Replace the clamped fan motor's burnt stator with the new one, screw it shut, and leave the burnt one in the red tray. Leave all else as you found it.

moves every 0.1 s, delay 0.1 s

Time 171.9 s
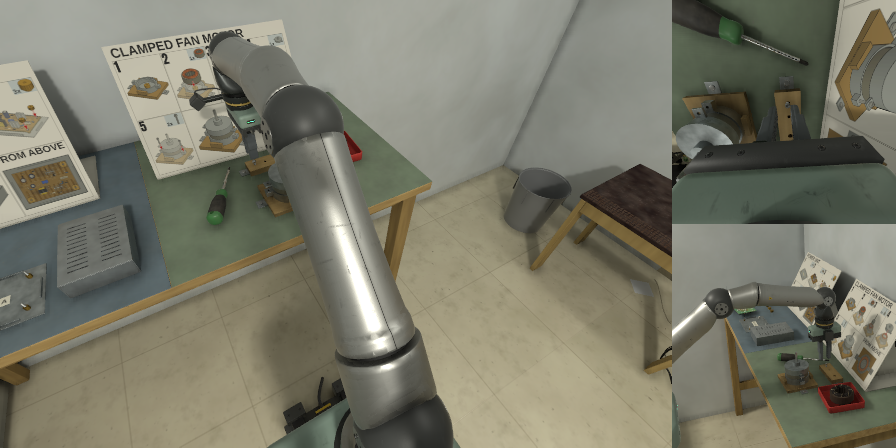C547 R448623421501600499450501587019e490556342

hold
hold
hold
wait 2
R501505500500501500500
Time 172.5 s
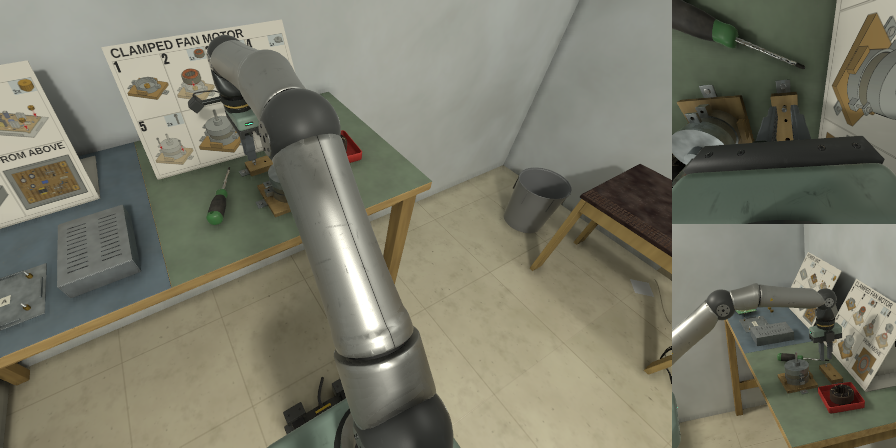C547 R447624422500600500450500587019e489556342

R501509501
R501510501
R500509501
R500507500
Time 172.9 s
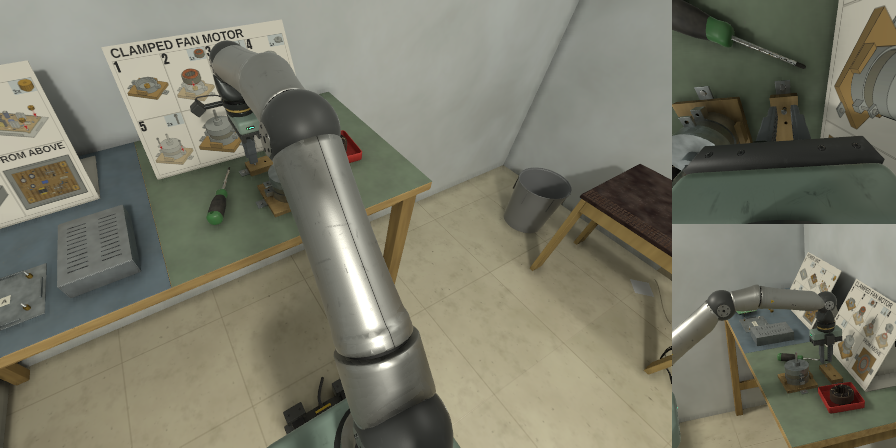C547 R447627422500600500451500587019e489557343

R500505500
R500502500
hold
R500500500500500500481
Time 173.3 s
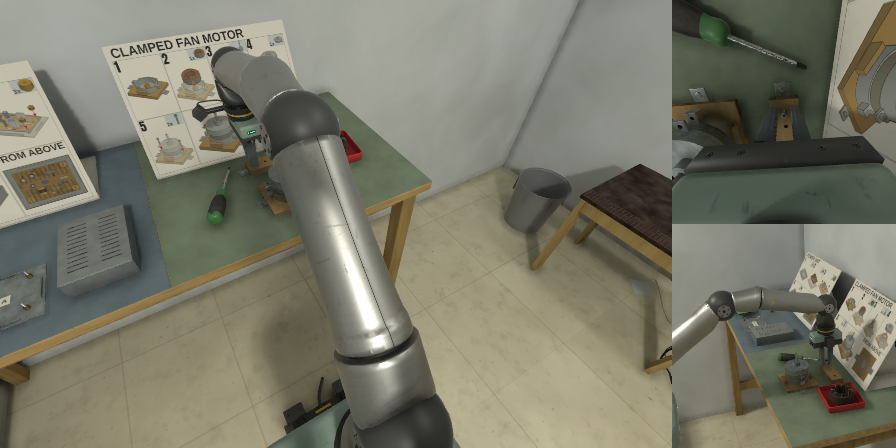C547 R447629422500600500451500587019e489557343

hold
hold
hold
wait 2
R500489499e504497499
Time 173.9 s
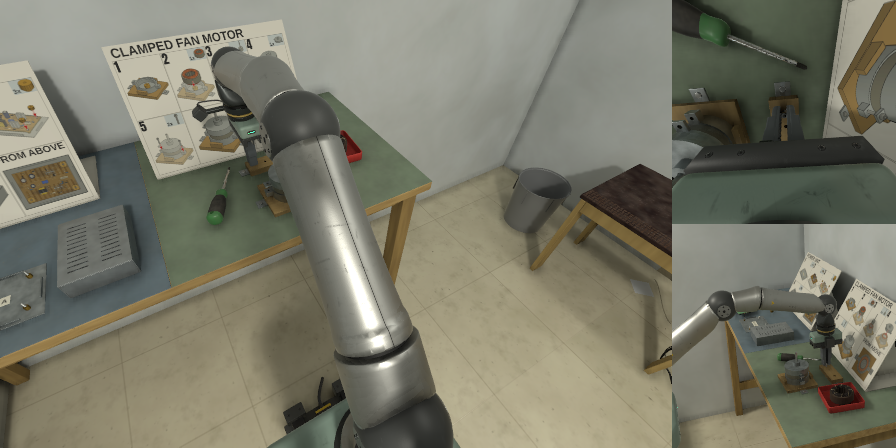C547 R447629422500600500451500587008e489557343

R501477497501500500500
R506472486
R512474474
R517476464
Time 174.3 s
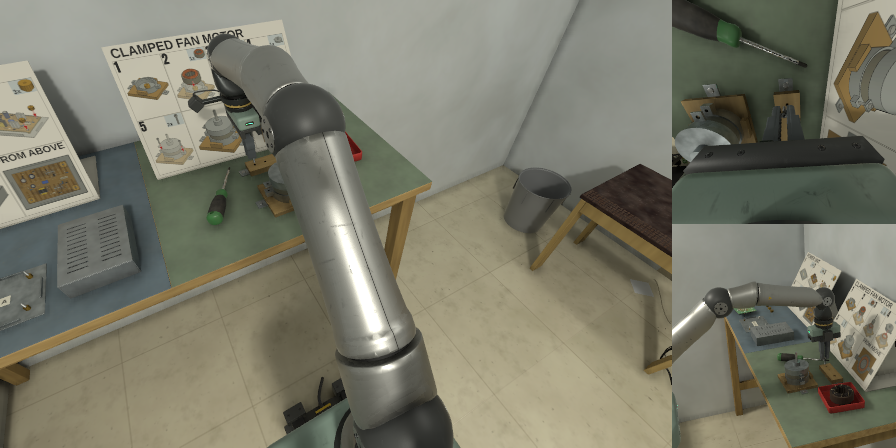C547 R448621419500600501451500587008e492553340

R519480458
R519483457
R518487460
R514497470
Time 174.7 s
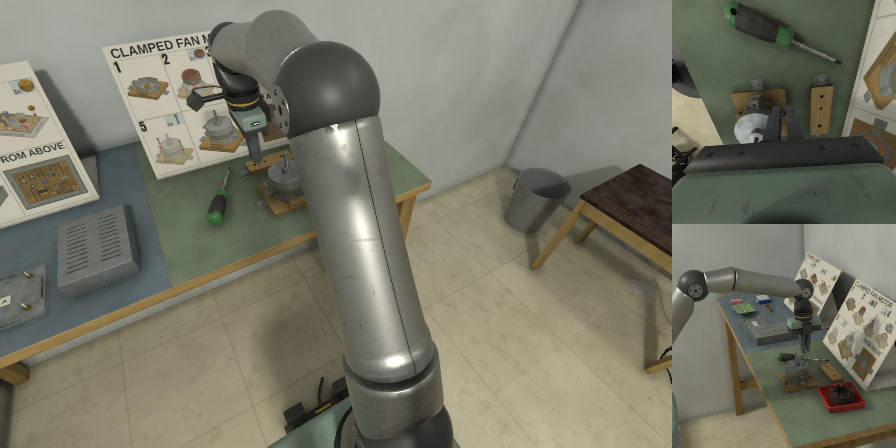C547 R456612402500600501451499587008e499536323

R509506481
R504507491
hold
hold
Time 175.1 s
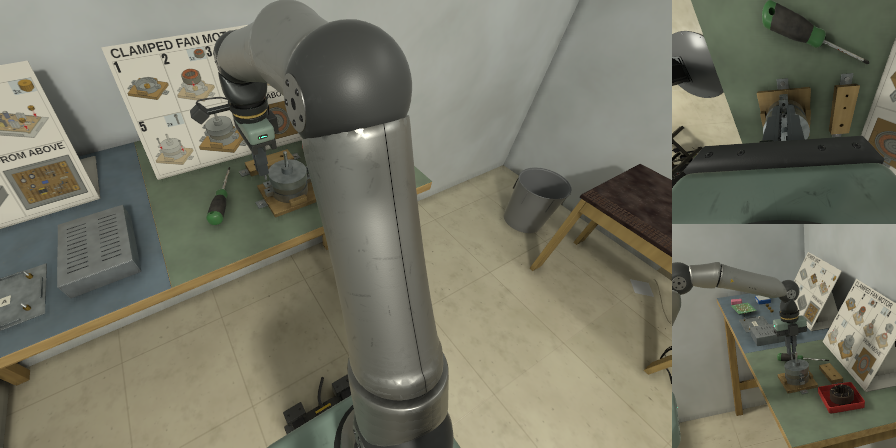C547 R461612392500600501451500587008e503531315

hold
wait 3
R500501500
R500503501499500501500
R501505501
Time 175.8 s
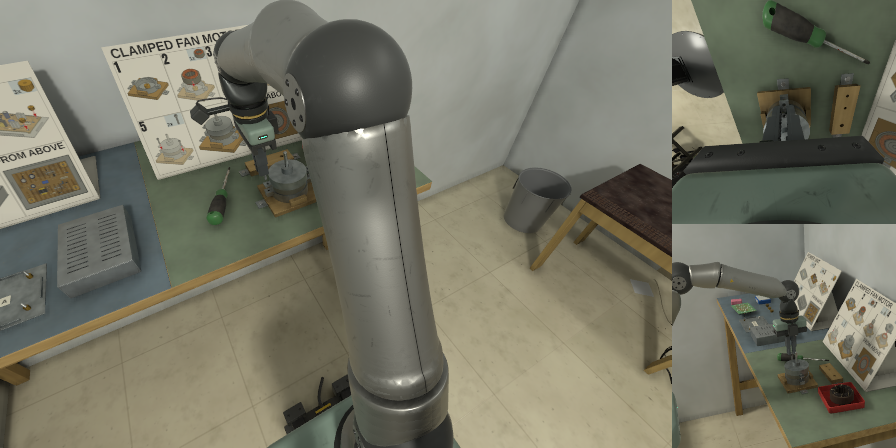C547 R461613392500600500451500587008e503531315

R501506501
R500505500
R500506500
R501506500
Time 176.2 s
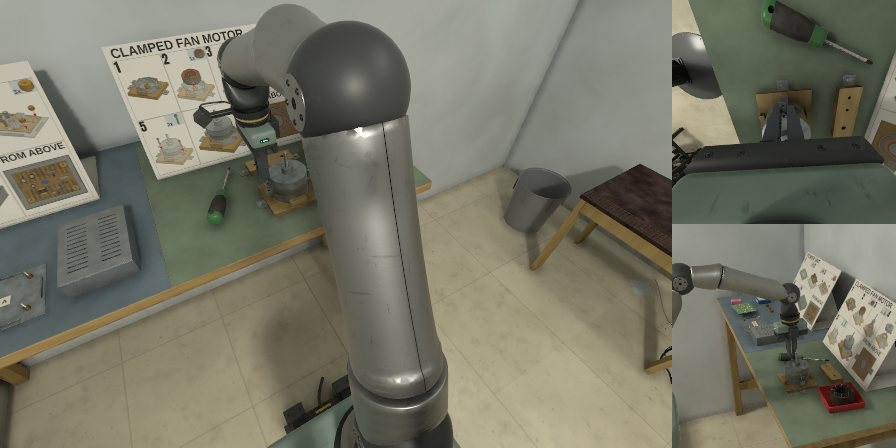C547 R461615393499600500451500587008e503531316

R500505500
R500505500
R500506500
R500506500
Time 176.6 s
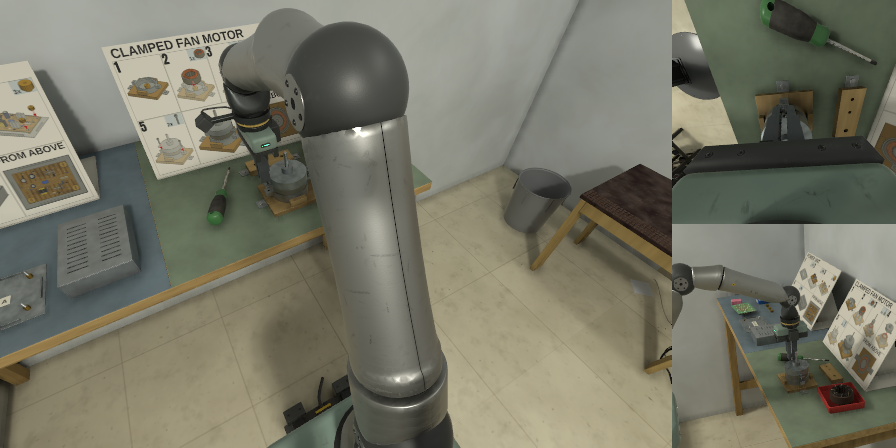C547 R461617393499600500451500587008e503532317

R500505500
R500505500
R500505500500500500511
R500503500
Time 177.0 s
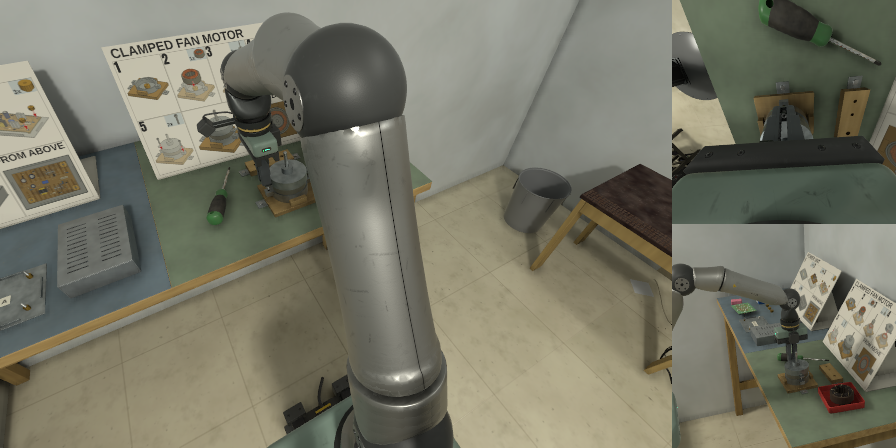C547 R461620393499600500451500587008e502532318

R500501500
hold
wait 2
R499488499500494501500
R497477498499486501535
